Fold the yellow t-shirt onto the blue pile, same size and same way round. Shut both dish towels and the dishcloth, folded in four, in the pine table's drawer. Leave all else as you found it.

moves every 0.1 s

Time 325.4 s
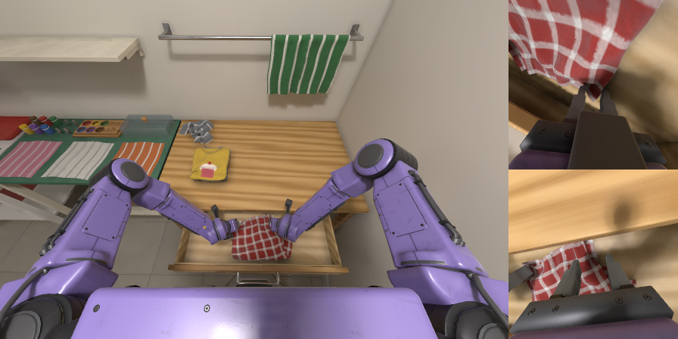C555 R528700317489591539599512500047e574577308 L479710318521589540406530482030e422591304 E500554

R531472479497500495500 L501486496501505503500
R539473478496500495497 L504479492501507505503
R547474477494500494500 L508472489502509506500
R551477477494500494500e528467488 L511470486502510506500
R548483480494500494500 L514474488502510506500
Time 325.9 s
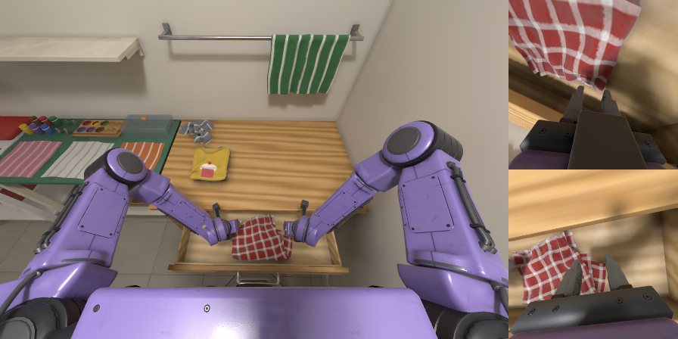C555 R544689308495594534600505500044e583563306 L480702315520590540403525492036e425583306 E500554

R542489483495500495500 L516481491501509506503
R534494487 L521489495
R529497490 L527495498500503504500
R525499492 L535499501
R523500493 L541501501500500502500e536505502
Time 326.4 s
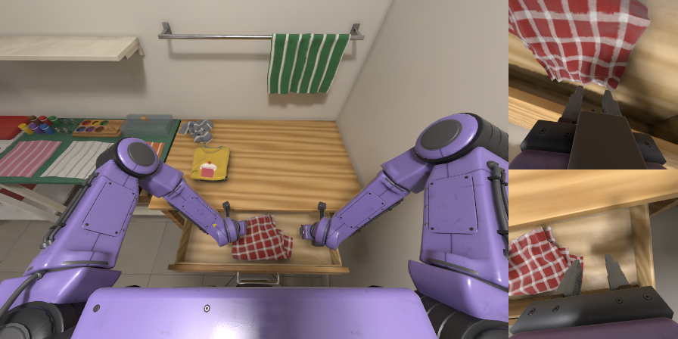C555 R558685302499595530600501500044e592557301 L490696313517590539402519500039e436578309 E500554

R521501494 L549502503500500502500e540507500
R518500495 L555503504500500502503e545510497
R514500496 L561503506500500502500e550510494
R511500496 L564505506e549513491
L558504506500500501500e539518490
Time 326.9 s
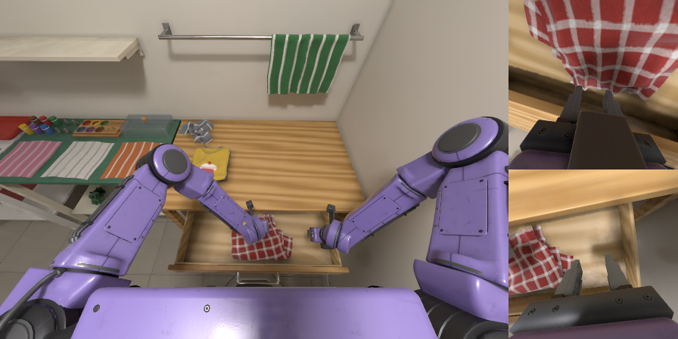C555 R565685300499595530600500500044e598557299 L511698315514591539401516500042e454582307 E500554

R504500498 L547503505e523519492
L528502504e510516495
R500500500
hold
hold
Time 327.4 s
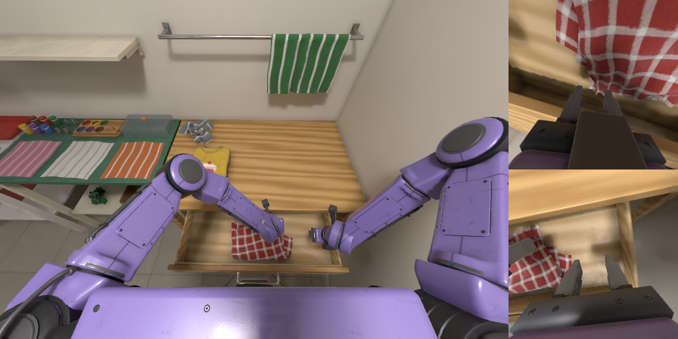C555 R566685300500595530600500500044e599556298 L524699316514591539401515500042e460587305 E500554

hold
hold
L498503503500500501500
L496507507500500501497
L495512512500500502500
